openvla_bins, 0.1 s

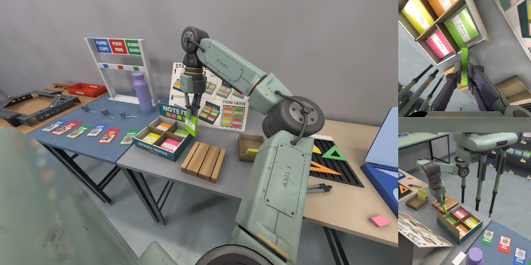R -31 -74 539, -8 87 49, 83 -22 52, 10. Base. Camera 444, 0 -77 -64

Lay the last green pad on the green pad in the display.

113 125 133 129 99 112 16 128 128 128
